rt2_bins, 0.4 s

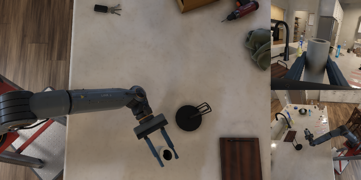R 661 487 278, 96 -28 -1, -28 -96 0, 51. Camera 528 446 1263, -15 14 -98, 70 71 0

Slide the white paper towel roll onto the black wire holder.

0 127 166 197 129 129 174 158
